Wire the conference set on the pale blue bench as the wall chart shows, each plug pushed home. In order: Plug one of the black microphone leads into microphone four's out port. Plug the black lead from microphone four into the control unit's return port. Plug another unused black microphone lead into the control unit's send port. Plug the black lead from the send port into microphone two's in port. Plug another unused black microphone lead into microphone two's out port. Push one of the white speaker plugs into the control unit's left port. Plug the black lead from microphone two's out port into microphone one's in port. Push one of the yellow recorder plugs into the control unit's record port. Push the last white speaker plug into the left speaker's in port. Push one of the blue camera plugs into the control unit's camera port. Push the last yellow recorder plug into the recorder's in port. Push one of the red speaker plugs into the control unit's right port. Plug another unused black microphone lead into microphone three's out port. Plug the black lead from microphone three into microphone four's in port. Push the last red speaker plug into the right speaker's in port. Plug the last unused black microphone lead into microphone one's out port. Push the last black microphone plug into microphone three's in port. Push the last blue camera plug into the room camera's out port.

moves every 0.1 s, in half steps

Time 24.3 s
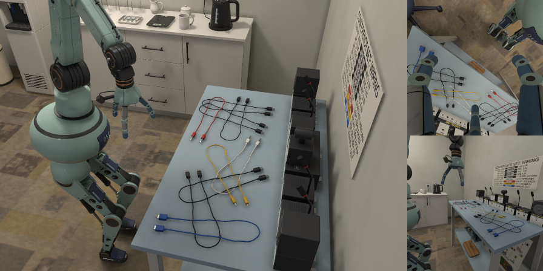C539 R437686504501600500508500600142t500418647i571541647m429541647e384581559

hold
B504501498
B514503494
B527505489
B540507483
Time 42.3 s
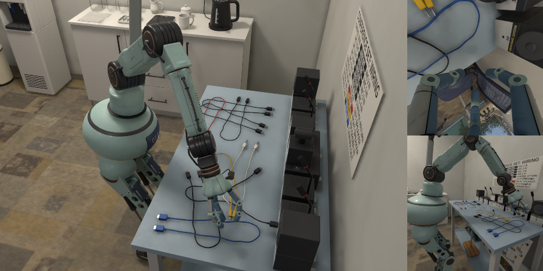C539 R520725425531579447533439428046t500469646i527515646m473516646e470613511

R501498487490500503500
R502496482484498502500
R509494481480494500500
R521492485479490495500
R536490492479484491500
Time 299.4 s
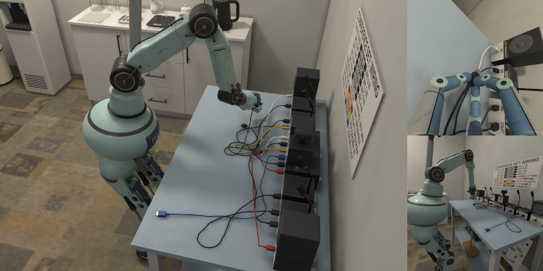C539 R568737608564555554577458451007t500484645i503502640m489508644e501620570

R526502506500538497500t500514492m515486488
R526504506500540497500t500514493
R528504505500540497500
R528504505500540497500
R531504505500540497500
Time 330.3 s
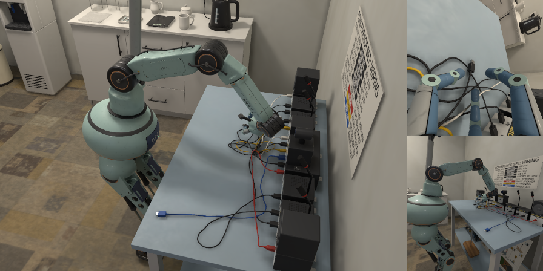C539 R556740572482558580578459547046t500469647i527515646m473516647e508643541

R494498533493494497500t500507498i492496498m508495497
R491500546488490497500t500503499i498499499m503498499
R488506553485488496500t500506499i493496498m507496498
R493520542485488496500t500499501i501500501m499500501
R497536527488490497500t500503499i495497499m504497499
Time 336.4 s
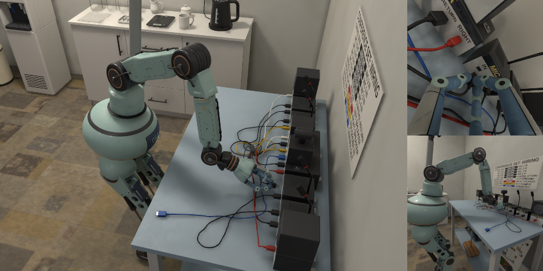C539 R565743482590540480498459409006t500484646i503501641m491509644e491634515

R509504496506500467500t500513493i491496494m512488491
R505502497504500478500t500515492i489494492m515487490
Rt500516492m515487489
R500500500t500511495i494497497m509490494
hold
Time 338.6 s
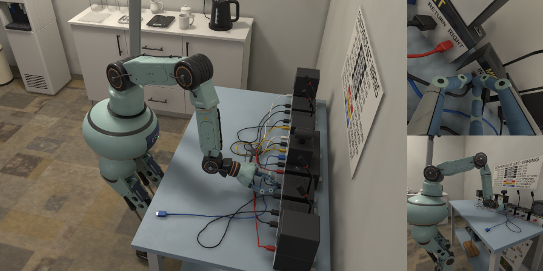C539 R569743481594528481493461408004t500485645i502501641m491509644e493642513

R513502498t500524485
R517502496
R519502496
R521502495
R525502494t500523486m527481477
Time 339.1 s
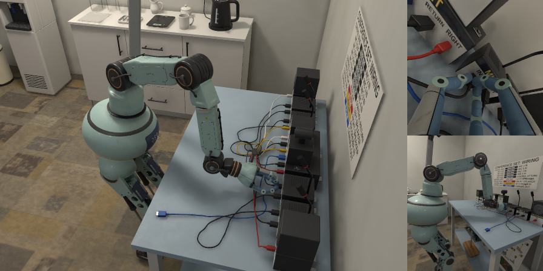C539 R570743481594529481493461408004t500485645i502501640m491509644e494642513

hold
Ri481489483
Ri485493488m519481480
Rt500519488i490495494m515483484
Rt500498503i518511514m489498506
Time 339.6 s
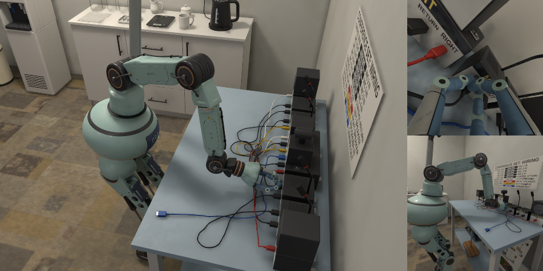C539 R573742481594528481493461408001t500489643i494496633m501508641e494642514

R500512497
Rt500500503m491500505
R505510497t500499502i517510511m493497503
Rt500496501i517509508m493500501
Rt500491501i511506503m491501501
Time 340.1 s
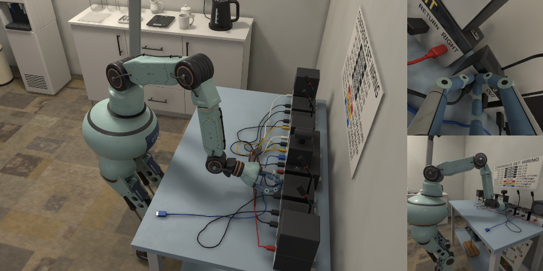C539 R572742481594528481493461408007t500489645i509505644m492510645e494642513

Rt500490501i509505502m490502501
Rt500489502i511506503m489502501
R503510498t500488503i512508504m490501501
Rt500491502i512508505m493501501
Rt500499500i511508505m495500501
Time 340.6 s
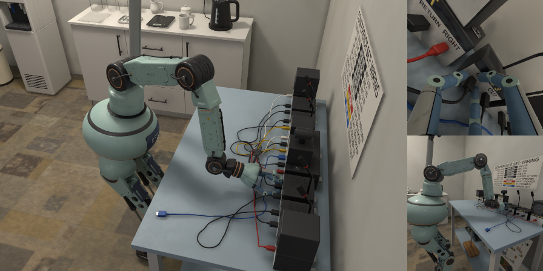C539 R572743480594528481493461408027t500475647i514507643m479511647e494643513

R494500502497500517500t500502500i511509506
R476496507495500541500t500504500i512509506m499500500
R468492511495500548500t500502500i511508505m502500500
R471496511496500540500t500502500i503502502
R482500506497500524500t500503499i493495497m504499499
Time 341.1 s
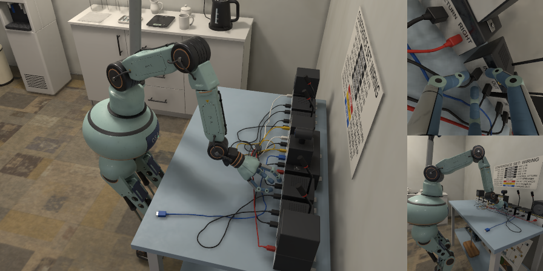C539 R566743482581554479505458410033t500479647i525515650m479511647e491629519

Rt500508497i484490493m510495496
Rt500504499i490493496m505498498
Rt500507497i488493495m510495496
Rt500501502i499499502m501500502
Rt500501501i500500502
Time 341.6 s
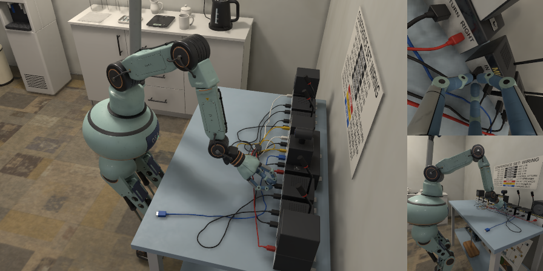C539 R566743482580556479506458410011t500486645i511506645m488507645e491628519

Rt500501502i500500503m499500503
Rt500504501i497499501m503499501
Ri496498500m504498500
Rt500505500i495497500m505497500
Rt500501500i495497500m505497500
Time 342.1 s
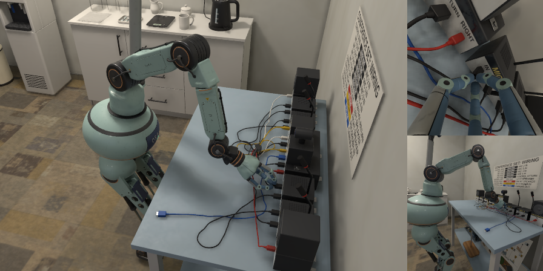C539 R566743482580556479506458410004t500490647i508505647m491505647e491628519

Ri495497500m505497500
Ri495497500m503498500
Ri494497499m500500499
Rt500503499i497498498m504498498
Rt500508496i491495494m510495494
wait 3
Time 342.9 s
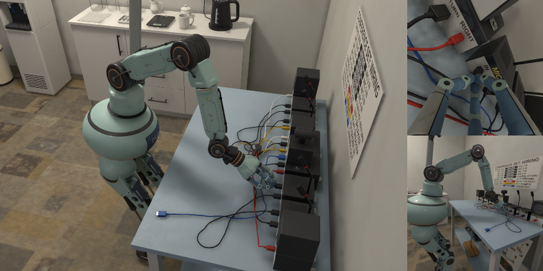C539 R566743482580556479506458410000t500491646i505502647m493504647e491628519

R504500499
R509500499
R510500497
R512500496t500507497i490495494m510495495
R517500496500500500500i489495493m511495494
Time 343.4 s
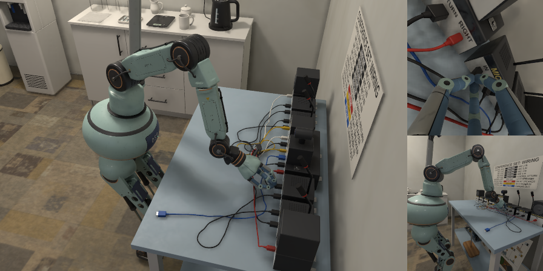C539 R566743482580557479506458409000t500492646i505502647m492501646e491628520

R519500496t500508496i488494493m512495494
R524500495t500509495i488493492m514495493
R526500496t500510495i487492491m515495492
R528502495t500511494i486492490m516495491
R522502496t500512494i485492490m517494491
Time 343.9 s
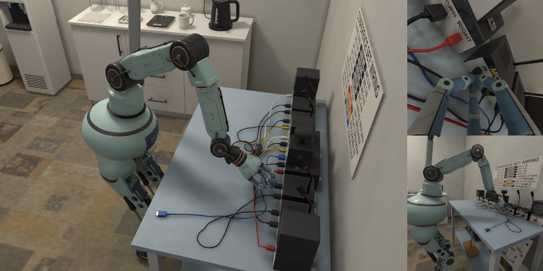C539 R567743482579558479507458409000t500491646i504502646m492500646e491628520

R504504499500500500500t500513493i484491489m518494490
Rt500514493i483490488m519493489
R507504500i482489487m520492488
Rt500514492i481489486m521491487
hold
hold
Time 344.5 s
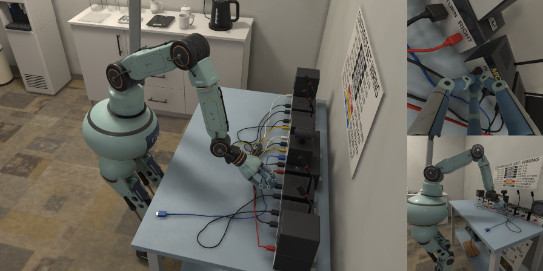C539 R566743482579558479507458409000t500492646i504503647m493501646e491627520

R507502500499500496500i482489486
R506500501t500509495i488493491m514495491
R500494503t500492499i507503498m496505498
R495486503t500481501i519510500m485512500
R492486503i519510501m484512501
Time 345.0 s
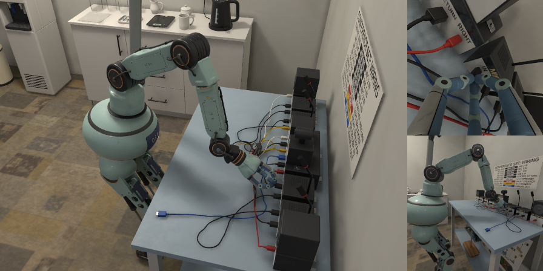C539 R566741482580557479506458409008t500486645i509505645m490505645e490626520

R494488502
hold
R500496500
hold
hold
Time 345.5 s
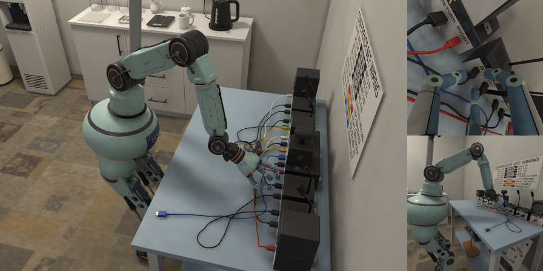C539 R565740483580556479506458409038t500473647i523514647m476514647e489625521

hold
R492486499500502500500t500496500i503502500m497502500
R482472496500508500500
R468470493500518500500
R460474489500528500500
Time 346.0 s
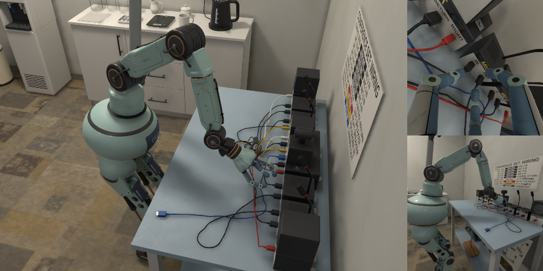C539 R560734481578556472497458409045t500470647i526515647m474515647e487620523

R453480487500538500500
R450486484500544500500
R451490486498546501500
R455494485500546503500
R458498486501546502500
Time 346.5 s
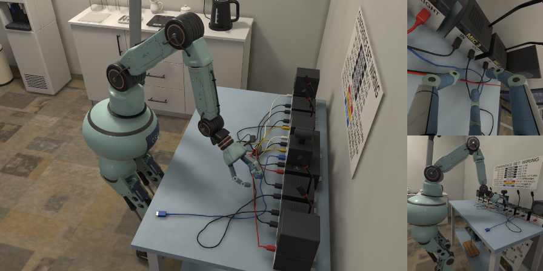C539 R546731476560557444462459417045t500469647i526515647m473516647e486614530

R458498486500548500500
R461498486498548501500
R462498485498548501500
R463500487498548501500
R463502487500548503500
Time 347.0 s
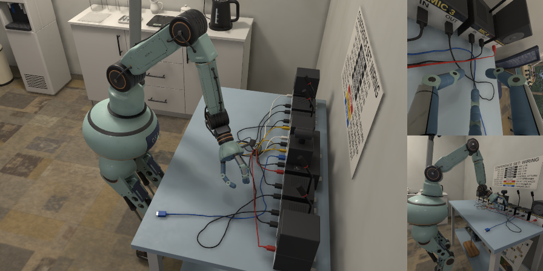C539 R535731472531557424430459441045t500469647i526515647m473516647e489613536

R465502486500552500500
R464502484500554500500
R462502485498554501500
R461504484498554501500
R461504484500556500500
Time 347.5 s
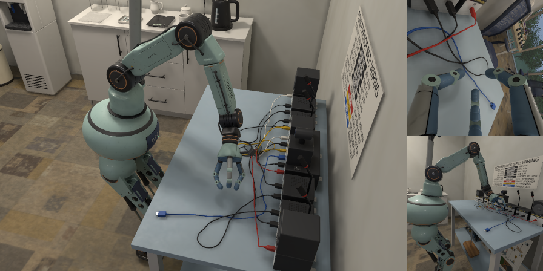C539 R523731468491557418411459482045t500469647i526515647m473516647e493617537

R461504484501556502500
R462504481501558502500
R460504479500558500500
R459504480498556501500
R456504480498556501500
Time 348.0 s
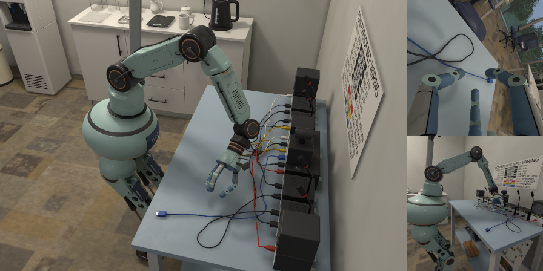C539 R510732463450557435414459530045t500469647i526515647m473516647e496626531

R456506480500556500500
R454506477500556500500
R451506476498556501500
R448508476498556501500
R444510474500554500500
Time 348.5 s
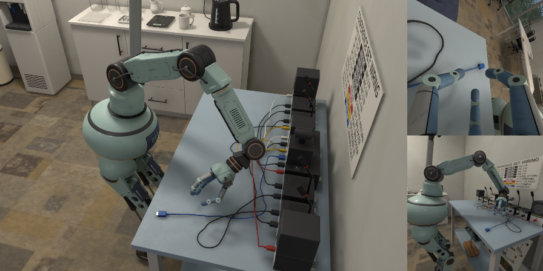C539 R496734458424558469440459569045t500469647i526515647m473516647e495637519

R441512473500554500500
R443514475500548500500
R448514478500538500500
R457514484500526500500
R462516488498516501500
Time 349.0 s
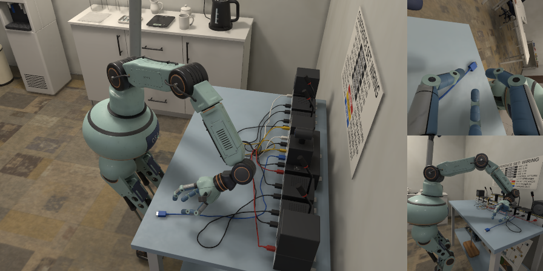C539 R482738453419558498469459586045t500469647i526515647m473516647e489646505

R474514491498508501500
R485512496
R492508499
R496504501
hold
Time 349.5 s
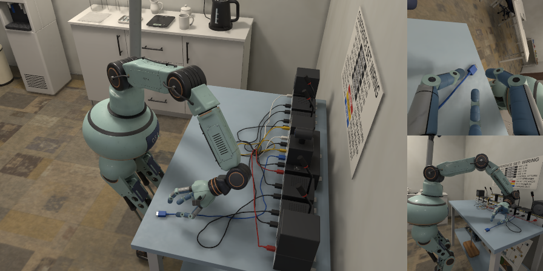C539 R479741453418558500471459587045t500469647i526515647m473516647e488647503

hold
hold
R486500500t500501500i499499500m501499500
R469502505503502500500
R453504509t500506498i493496498m506496498
R447510508500504500500t500504500i496498500m504498500
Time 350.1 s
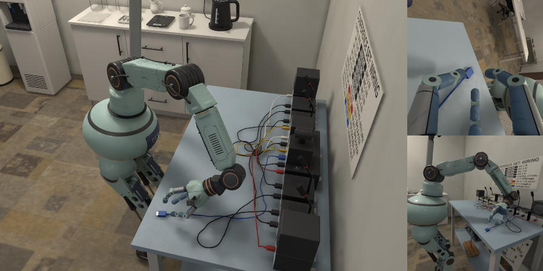C539 R473741454418557501472458586042t500471647i525514647m475514647e485644502

R457524506t500505499i494496498m506497498
R480536502500504500500t500502501i499499501m502499501
R494536502t500504499i495497498m505497499
R498530501t500501501i500500501m500500501
R500520500
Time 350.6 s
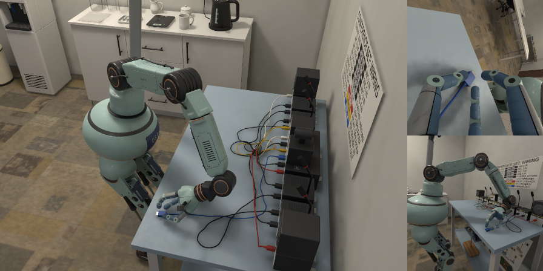C539 R467749455418557503474458587028t500477646i519511646m481511646e484648500

R500514500
R500514500
R500514500
R498512501t500498500
Rt500504501i491495500m509494501
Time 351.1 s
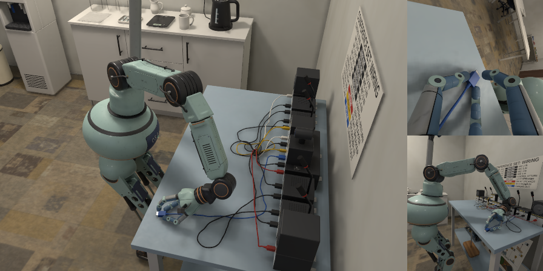C539 R467751454418557503474459588028t500480646i520511647m481513646e485650499

R500510503t500503501
R500510503i495497499m503496500
Rt500499501i498499499m502495498
Rt500504498i493496495m509490493
Rt500509496i486492492m517486490
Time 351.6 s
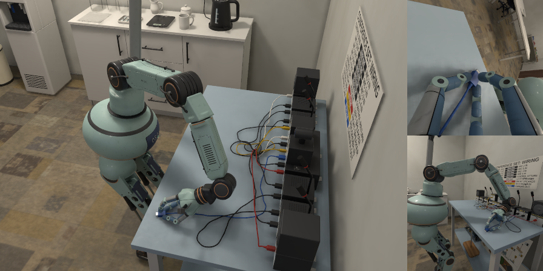C539 R467752454418557502474459588017t500484646i512507646m485513648e485651499

Rt500513493i483490489m520484486
Rt500512494i488493492m519483487
Ri493496496m517482488
Rm517481488
Rm516481488
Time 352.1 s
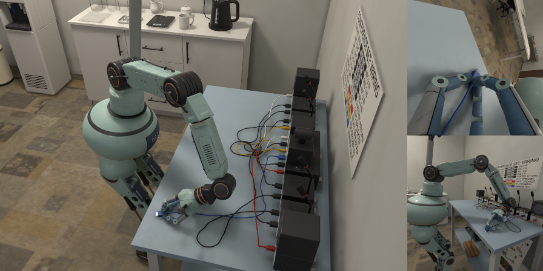C539 R467752454418557502474459588008t500485645i503502641m488513647e485651499

hold
hold
R502488503502498499500
R509468509502492499500
R525450521501480502500t500510495i497500498m514482489
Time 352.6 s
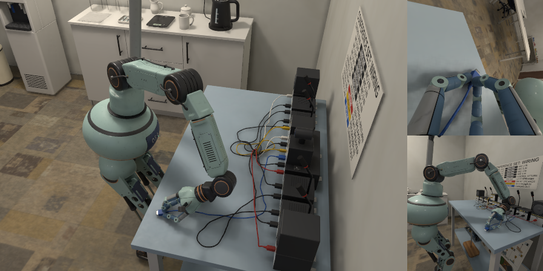C539 R468749455418558501472459587008t500484645i502501640m487513647e485647501

R543442533501468502500t500508496i500501500m511483491
R559444544501454502500
R568452550498446501500t500509496m510483492
R568462550498444501500t500510496i501501501
R564470548501444502500t500509496i502501501m507486494
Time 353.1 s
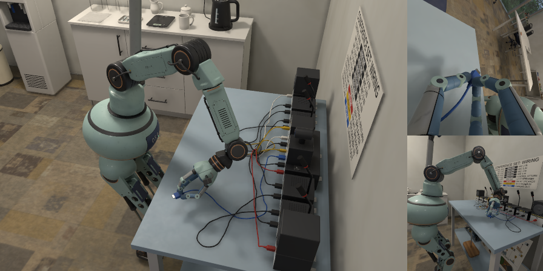C539 R484735466425556466438459567009t500482646i502501640m487511647e492629520

R560474546501444502500t500508497i504502502m505488495
R557478545498444501500i502501501m506488495
R556482544498444501500i502501502m506489496
R555484542500444500500i500500501m507489495
R551484540500444500500i501500500m506489495
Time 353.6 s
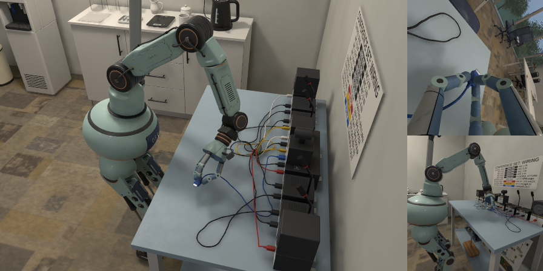C539 R500730477452555431413458526012t500482646i505503643m485510647e494618538

R550484538500444500500t500509496i498499499m508488494
R550486538500444500500t500511495i497498498m510487493
R550488538500442500500t500509496i499499499m508488494
R550490538499442498500t500508497i502501501m506490496
R548490537499444498500t500509496i501500500m508488494
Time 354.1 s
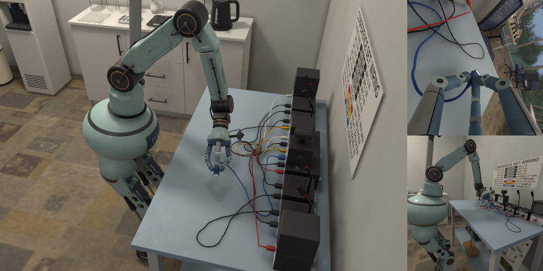C539 R515726487495554416412458478011t500482646i504502641m485510647e490610548

R550490536499442498500t500511495i498499499m510487493
R550490533499444498500t500513494i496498497m512486492
R554490535499442498500t500514493i494497496m514485491
R554488535499442498500t500515492i494497496m515484489
R556490534499442498500t500516492m516483489
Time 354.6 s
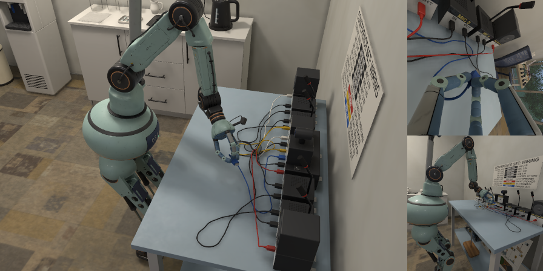C539 R531723497539553425435458437008t500483646i500500639m486511647e486605550

R560490533499442498500i497498498
R565490532500442497500t500515493
R569492532500444497500
R574492531500444497500
R580494529500444497500
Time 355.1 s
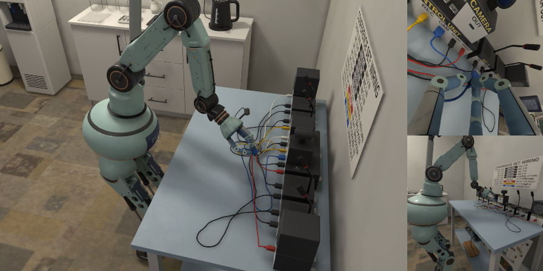C539 R550720507572552454475457413007t500483646i500500639m486511647e483604546

R578498523499452498500
R570502516500462500500
R562504507502474499500
R547506501500484497500
R535504497t500515492i498497498m515483489
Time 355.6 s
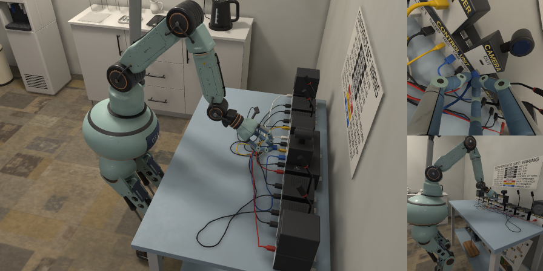C539 R568721513583551479503457410007t500483646i500500639m486511647e486608541

R522504496t500513493i501498500m512484491
R513504498t500511495i503500502m509486493
R506502498
hold
R500500500500498500500t500509496i502503502m507487495
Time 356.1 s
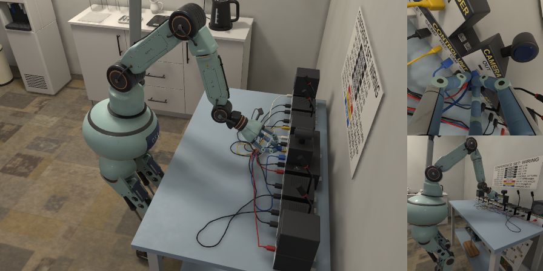C539 R571722512584550479503457410009t500483646i503500640m486511647e488610541

R500500500t500508496i503503502m505489496
hold
Rm506489496
hold
R502500499501502502500
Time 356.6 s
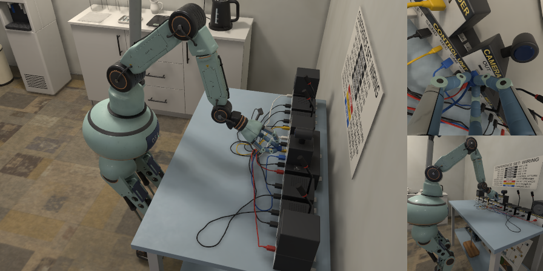C539 R572722512584551480504457410012t500483646i505503642m484511648e488610540

R509498499505508507500
R517494500507512510500
R513496501504508509500t500507497m508490495
R504498499
hold
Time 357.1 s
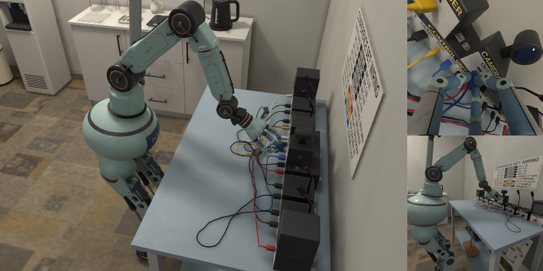C539 R574721512579556477501461408012t500483646i505503642m484511648e487609543

hold
hold
R504500499
R509500499
R510500497
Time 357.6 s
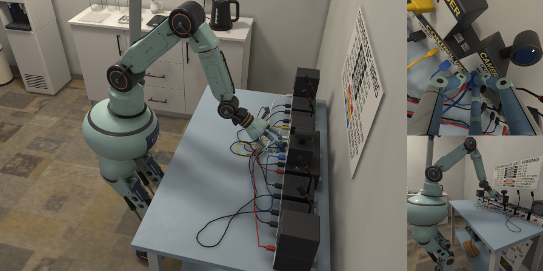C539 R575721512579556477501461408012t500483646i505503642m484511648e488609543

R510500497
R510500497
R512498496t500509496i499500499m510490494
R512498496t500510495i497498498m512489493
R510500497t500512495i495497497m514488492
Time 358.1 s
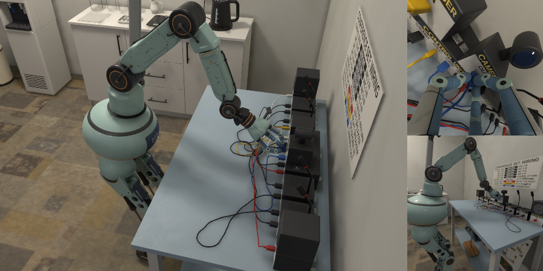C539 R576721511579557477501461408011t500483645i504502641m485511647e488610543

Rt500513494i494497497m516487491
Rt500514493i494497496m517485489
Rt500516492i494497495m519483487
R506500498t500519490i490495493m523481484
Ri490495493m523481483
Ri491495493m523480483
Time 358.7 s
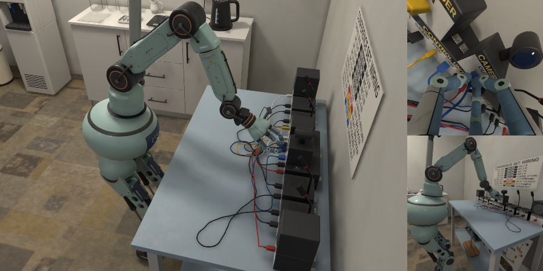C539 R577721511579557477501461408007t500484645i500500639m486511647e488610543

R509502499
R512502496
R517500496
R521500495
R524502495
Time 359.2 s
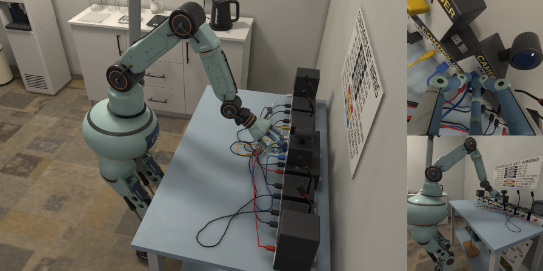C539 R577721511579557477501461408007t500484645i500500639m486511647e488610543

R523504494
R518500494t500518491m526483482
hold
hold
R505502497
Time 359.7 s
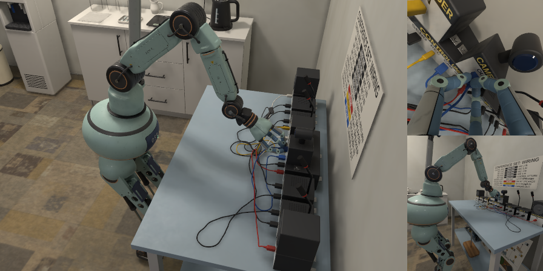C539 R578721511579557477501461408008t500484645i499499638m486511647e489610543

R496502501t500514493i494497496m520487488
R496502501t500505498i498499499m507495497
Rt500499500i501500500m499500500
Rt500497500i502501500m497501500
R499500498t500495500i504502500m495501500
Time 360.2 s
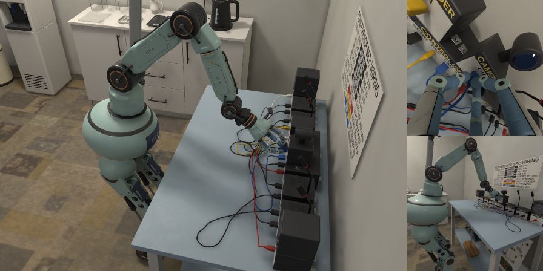C539 R578721511579556477501461408011t500481646i501500638m484513647e489610543

Rt500491500i515509505m492502499
Rt500490500i517510506m493501499
Rt500496501i516510507
Rt500498500i512507504m497501500
R494498502i508505502
